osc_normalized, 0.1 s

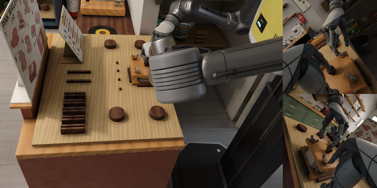R 410 -275 82, 21 27 -94, 58 74 34, 35, tips 13 17 134, 15 88 135, 7 47 81, -11 43 71. L 452 -151 103, 4 -19 -98, -22 96 -19, 33, tips 13 -17 135, 16 -85 135, 7 -47 80, -11 -44 71. Base. Camera 581 687 735, -10 -72 -69, -99 3 11

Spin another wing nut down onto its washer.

[0.000, 0.000, 0.000, 0.000, 0.000, 0.000, 0.39, 0.000, 0.000, 0.000, 0.000, -0.009, 0.001, 0.000, 0.000, 0.000, 0.000, 0.000, 0.000, 0.000, 0.000, 0.000, 0.000, 0.000, 0.000, 0.40, 0.000, 0.000, 0.000, 0.000, 0.000, 0.000, 0.000, 0.000, 0.000, 0.000, 0.000, 0.000, 0.000, 0.000, 0.000]
